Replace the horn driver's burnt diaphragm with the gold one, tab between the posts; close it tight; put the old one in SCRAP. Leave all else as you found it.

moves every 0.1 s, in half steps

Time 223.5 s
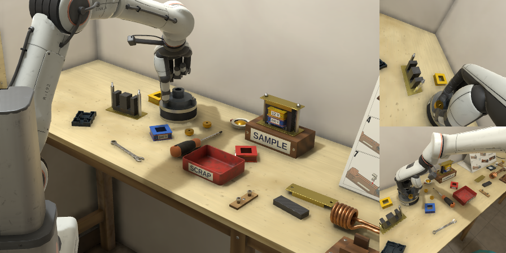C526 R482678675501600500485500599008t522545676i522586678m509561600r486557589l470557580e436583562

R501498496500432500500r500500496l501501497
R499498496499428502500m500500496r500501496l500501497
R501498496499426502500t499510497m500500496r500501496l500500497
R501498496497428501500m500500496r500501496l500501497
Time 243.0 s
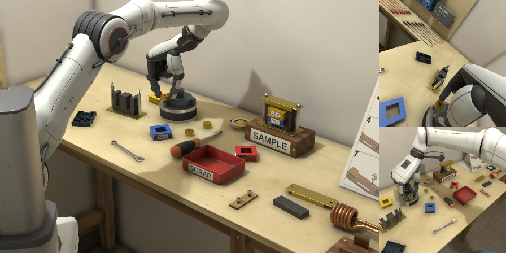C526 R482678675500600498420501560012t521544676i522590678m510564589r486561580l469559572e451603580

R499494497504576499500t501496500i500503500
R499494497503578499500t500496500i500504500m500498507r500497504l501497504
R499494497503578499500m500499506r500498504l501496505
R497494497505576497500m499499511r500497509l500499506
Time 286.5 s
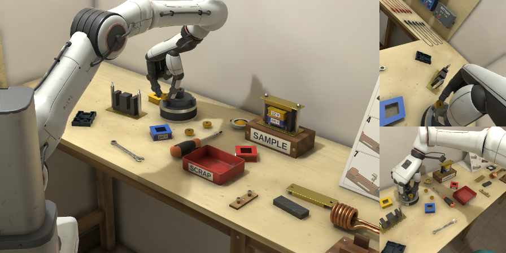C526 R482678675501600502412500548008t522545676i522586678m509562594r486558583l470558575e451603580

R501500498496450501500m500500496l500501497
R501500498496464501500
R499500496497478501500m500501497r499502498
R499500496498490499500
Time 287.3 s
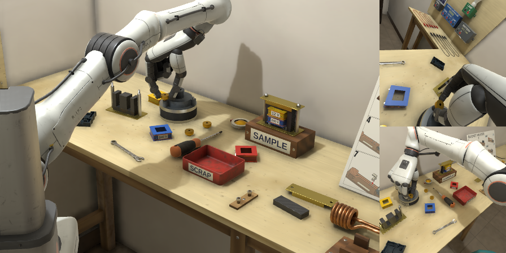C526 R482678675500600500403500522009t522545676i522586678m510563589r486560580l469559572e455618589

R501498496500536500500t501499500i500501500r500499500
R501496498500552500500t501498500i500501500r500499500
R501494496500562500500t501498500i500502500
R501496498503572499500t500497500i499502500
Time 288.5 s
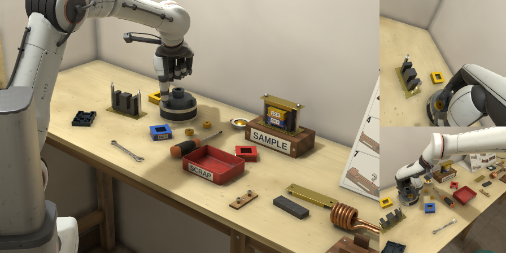C526 R482677675499600499507501600018t522539676i522595678m509561599r486557590l470554581e432580559

R496500499501528498500m500500503r500500503l500500502
R501500498501514498500m500500503r500500503l500501502
Rm500500503
Rm500501503l500501501
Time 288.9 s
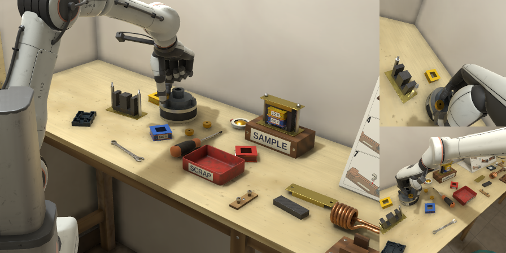C526 R482678675500600500520500598017t522539676i522595678m509561603r486557593l470555584e430579558

hold
Rt500503501i500495500m500501502
hold
R499498497500498500500t500504500i500495500
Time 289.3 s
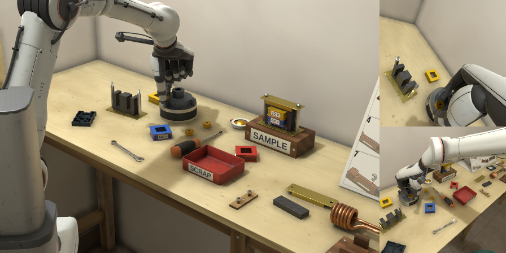C526 R482678675500600500520500598013t522542677i522591678m509562605r486557594l470555584e430579558

Rt499505500i500494500
R498498499500498500500t499505500i500494500
Rt500504500i500499500
R499498497500492500500t501504498i501495498m500500499
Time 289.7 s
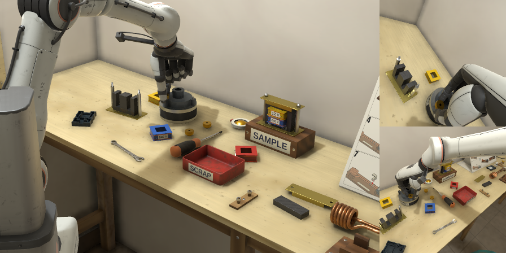C526 R482678675500600500518500598010t521544677i522588679m509562605r486557594l470555584e430579558

R499500497500478500500t501509497i501491497m500500496r500501496l501501497
R501500498500464500500t501512496i502486496m500499495r500500496l501501496
R501498498500450500500m500500495r500500496
R501498498500440500500m500500495r500500496l501501496
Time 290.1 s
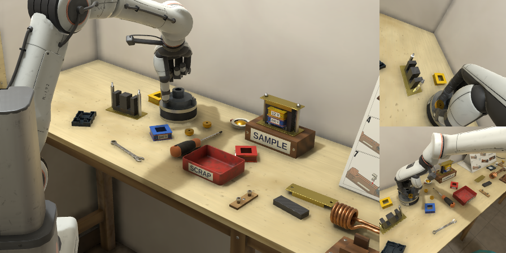C526 R482678675501600500487500599008t522545676i522587678m509562600r486557589l470556580e434581560

R499498497500434500500m500500496r500500496
R501498498499430502500m500500496r499500496l500501497
R501498498497428501500m500500496r499501496l500501497
R501498498497428501500
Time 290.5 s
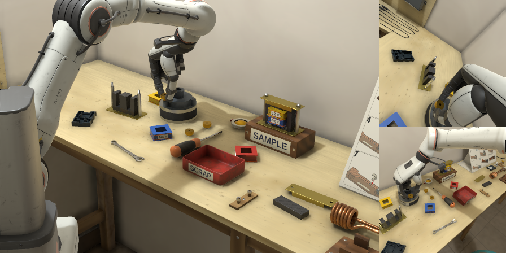C526 R482678675502600500438501578008t522545676i522587678m510562595r486558584l470558576e444590570

R501498498497428501500m500500496r500501496l500501497
R501498498497430501500m500500496l500501497
R499500497497436501500
R499500497497446501500m499501497r500502498
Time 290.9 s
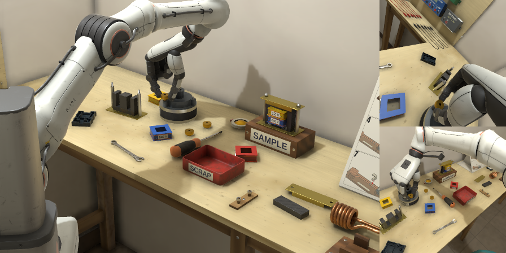C526 R482678675501600502408500539008t522545676i522587678m510562591r486558581l469559573e452606582

R499500497496456501500
R499500497496470501500
R499500496496484499500m500501500r499502499l500500499
R499500496
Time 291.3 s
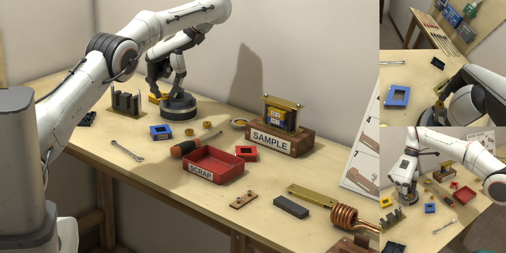C526 R482678675500600501402500520009t522545676i522587678m509564589r486561580l469559572e456618589

hold
hold
R501498496500508500500t500506498i501493498
R501498498500518500500t501500500i500499500
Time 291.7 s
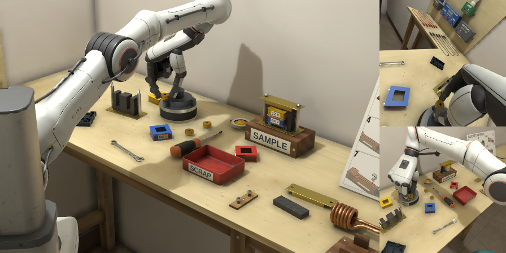C526 R482678675500600500403500524009t521545676i522587678m509564589r485561579l469559572e455618589

R501498498500536500500t501499500i500501500
R501496498500552500500t501498500i500502500
R499494496502564501500t500498500
R499492497503570499500t500497500i499502500
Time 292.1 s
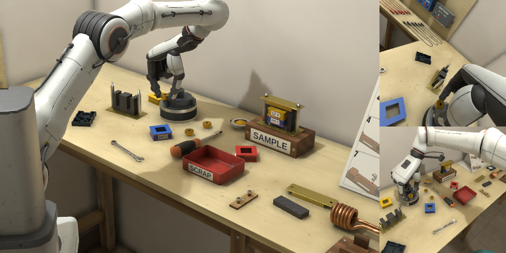C526 R482678675499600498420501560013t522543676i522590678m509564589r485561579l469559572e451603580

R499492497503576499500t500496500i499506499m500497504r500497504l501498505
R499494497504578499500m500499505r501496505l501498504
R499496496505578497500i500503500m500499510r500497510l501497508
R497496497503576497500t499499500m500501507r500499507l501499505
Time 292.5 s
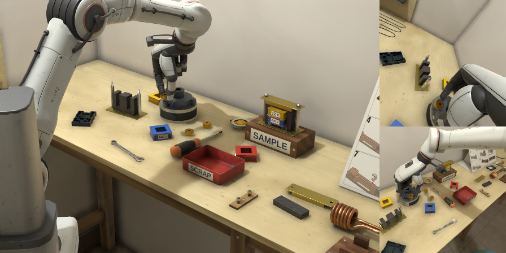C526 R483678675499600498466501594018t522539676i521596678m509562597r486557587l469556579e441588567

R497494497503574497500m500500504r500499505
R497494497503566497500m500500503r500500503l501500502
R497496497503556499500m500500503r500500503l500500502
R498498499503542499500r500500503l500500502
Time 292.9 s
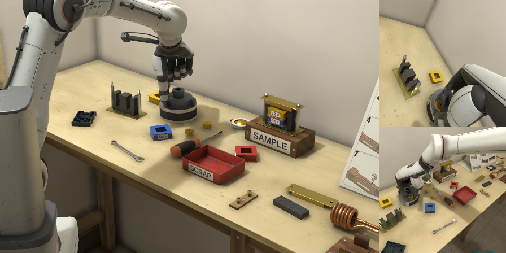C526 R482678675499600499511501599019t521539676i521595678m509562601r486557592l469556582e432580559

R498500499503526497500m499500503l500500502
R498498499501512496500i500499500m499500503l501500502
hold
Rm500500502
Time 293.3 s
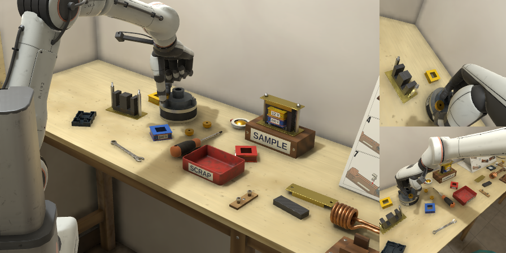C526 R482678675500600500520500598018t521539676i522595678m509562604r486557593l470556584e430579558

R499498497l500499501
Rt500503501i500494500
hold
R501498498t500504500i500493499
Rt500506500i500493500
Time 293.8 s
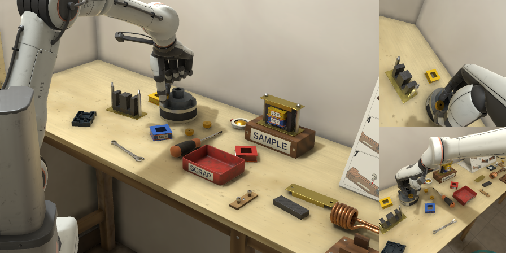C526 R482678675501600500520500598013t521542677i522589678m509562605r486557593l469555585e430579558

R501498498500498500500t500506500
R499498497t500501500i500499500
R499500497500492500500t500504498i501495498m500500499l501501499
R499500497500478500500t501509497i502490496m500500496r500501496l501501496
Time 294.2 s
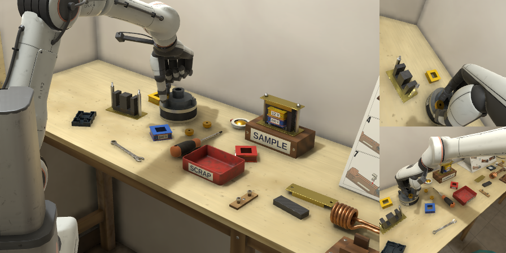C526 R482678675501600500517500599010t521544677i522588679m509562605r486557593l470555585e430579558

R499500497499464502500t501513496i502487495r500500496
R499498497499452502500t501512497i502487496m500500495r500500496l501501496
R501498498500442500500m500500495r500500496l501501496
R501498498500436500500r500500496
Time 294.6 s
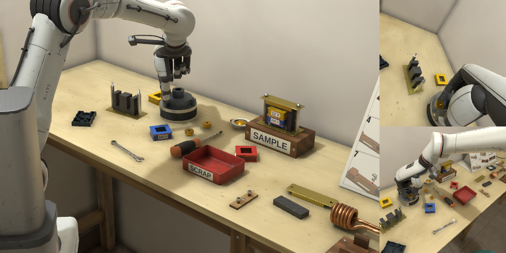C526 R482678675501600500482500598009t522545676i522587678m509562599r486557588l470557580e436583562

R499498497499430502500m500500496r500501496l500501497
R499498497499426502500t500511497m500500496r500501496l500501497
R501498498499424502500
R501498498497424501500m500500496r499501496l500501497
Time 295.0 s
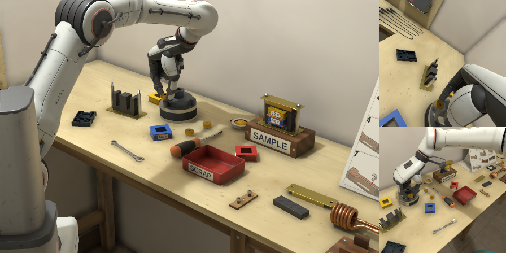C526 R482678675501600501433500574009t522545676i522587678m509562594r486558583l470558576e446593572

R499500497497426501500m500500496l500501497
R499498496497438501500
R499494496496452501500m500501497r500502499
R499494497496462501500
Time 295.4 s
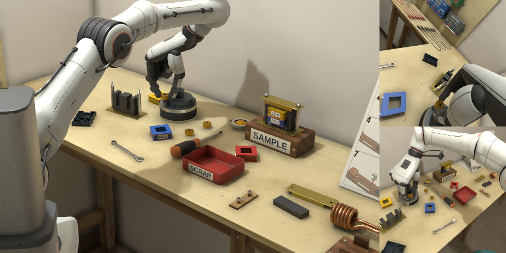C526 R482677675501600501407500536009t522545676i522587678m509563590r486559580l469559573e453609584

R501492498496468501500
R499492496497480501500r499502499
R499494496498492499500
hold
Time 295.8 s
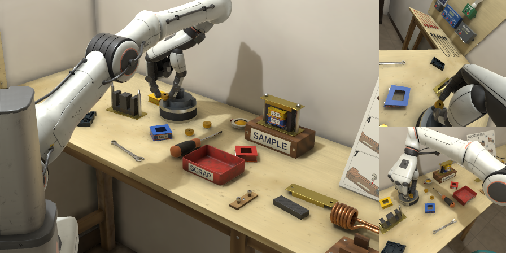C526 R482677675500600501402500520009t522545676i522587678m509564589r485561580l469559573e456619589

hold
R499498496498508499500t500508498i502488497
R499502496500518500500t500503499i501495499
R499500496500536500500t500499500i500501500
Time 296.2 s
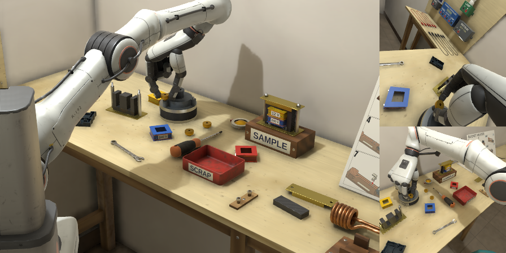C526 R482678675500600500403500526009t522545676i522587678m509564589r485561580l469559573e455616588

R501498498500552500500
R501496498502564501500t501499500i499502500
R499494497503572499500t501498500i499502500
R499494496503576499500t501495500i500505500m500500501r500500501l500500501
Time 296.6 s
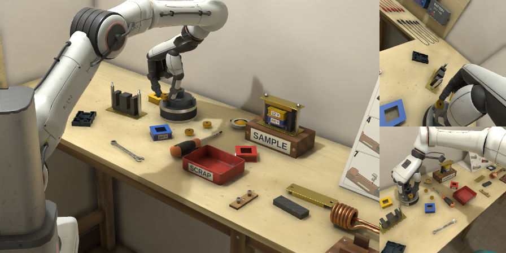C526 R482678675500600498424501565012t522543676i522590679m509564589r485561580l469559573e449599577

R499496497503578499500t500496500i500505499m500500503r500500504l500500504
R499496497503580499500i500503499m500498510r500499506l500499505
R497494497503578497500m500499507r500497510l501497508
R497496495503572497500m500497507
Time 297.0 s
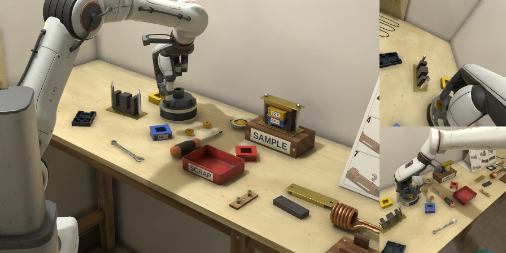C526 R482677675499600498473502596017t522539676i522595678m509562597r486559586l469558578e439585564

R499496496503566497500m500498505r500499503l501499503
R499496497503556497500m500498505r500500503l501500502
R498498499503542497500m500500503l501500502
R496500499503528499500m499501502
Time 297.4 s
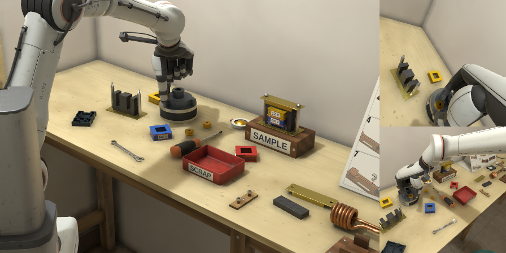C526 R482677675499600500514501599017t522539676i522595678m509559602r486558592l469556583e431580558

R498500499m499501502r500499502l501499502
hold
R498496499501500498500m500501502
Rm500502502
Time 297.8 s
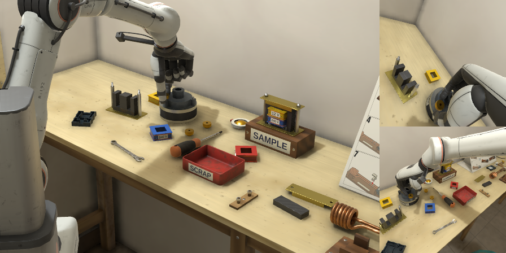C526 R482678675500600500520500598017t522539676i522595678m509560604r486557594l470555585e430579558

hold
Rt499503500i499497500
R501500498t499504500
Ri500496500
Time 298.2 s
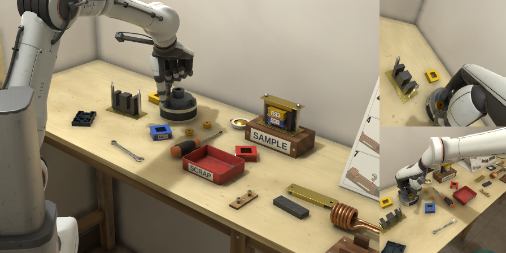C526 R482678675500600500520500598014t521542676i521593678m509562605r486557594l470555585e430579558

Rt500503500i500496500
R499498497500498500500t500503500i500496500
Rt500503500i500496500
R501498498500492500500t500498500i500495500
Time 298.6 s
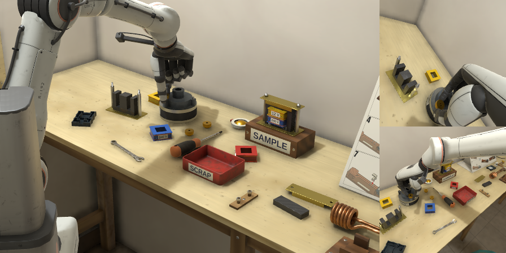C526 R482678675500600500518500598010t521544677i522589678m509562605r486557594l470555585e430579558

R501498498498478499500i500498500
R499498497500464500500t500504499i500497499m500500499r500500499l500500499
R499498497500452500500t501510498i501492497m500500496r500500496l500501497
R501498498500444500500t501514497i502488496m500499495l501501496
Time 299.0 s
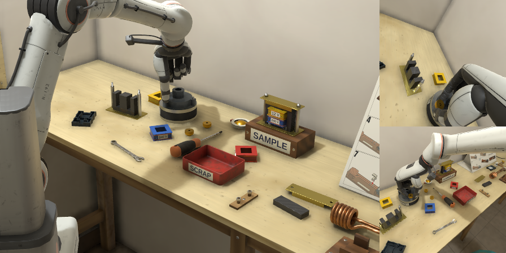C526 R482678675501600500488501599008t522545676i522588678m509562603r486557592l470556583e434581560

R500498500499436502500t501511497m500500495r500500496l501501496
R499498497499428502500m500500495r500500496l501501496
R499498497499424502500m500500496r500500496
R501498498499426502500m500500496r500501496l501501497
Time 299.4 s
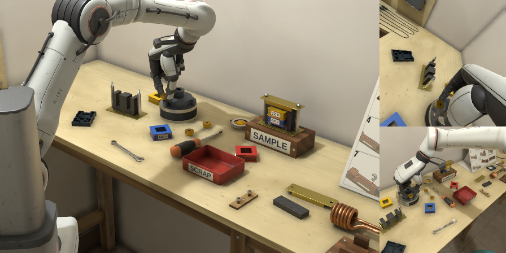C526 R482677675501600501438500579008t522546676i522587678m509562597r486557587l470557578e443590569

R501500498497426501500m500500496r500501496l500501497
R499500497497426501500
R499498497497438501500m500500496r500501496l500501497
R499496497496452501500m500500496l500501497
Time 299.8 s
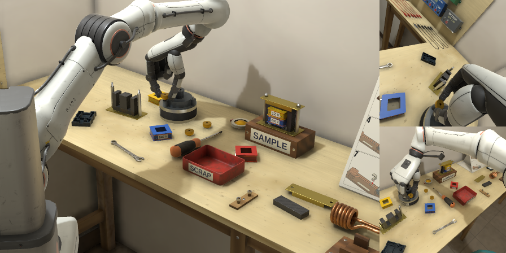C526 R482677675501600502408500539008t522546676i522587678m509562593r486558582l469558574e452606582

R499494497496462501500
R499496497496468501500m500501497r499502498l500501498
R497498495497480501500
R497498497497492501500
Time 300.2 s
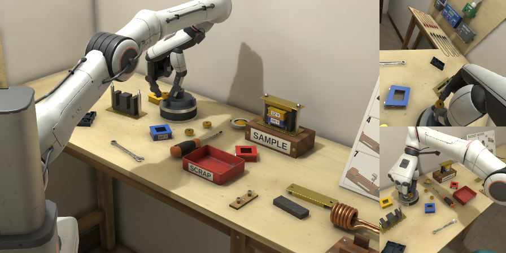C526 R483677675500600501402500520008t522546676i522587678m509563589r486560580l469559572e456618589

Rm500501500r500502499
hold
hold
hold
R497498497
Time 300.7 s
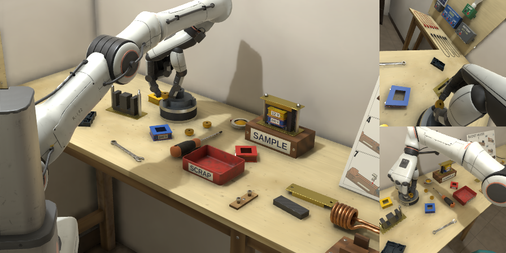C526 R482677675500600500402500520008t522546676i522587678m509564589r486561579l469560572e456620590

hold
R497496497
hold
hold
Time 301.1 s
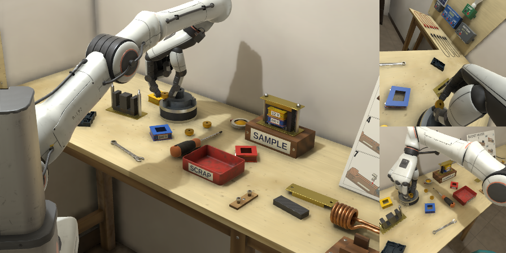C526 R482677675500600500402500520008t522546676i522587678m509564589r486561579l469560572e456619589

hold
R499480497500504500500
R497458495500506500500
R489442482500508500500
R480444464500510500500
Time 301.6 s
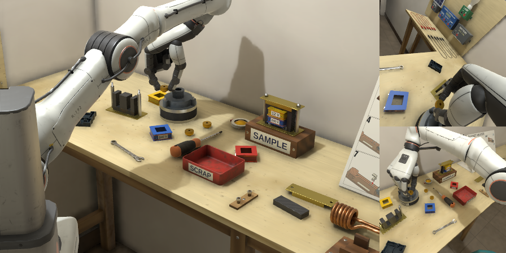C526 R481670674500600500403500524008t522546676i522587678m509564589r486561579l469560572e455615587

R472460449
R469484440500504500500
R464498434
R459498424500502500500
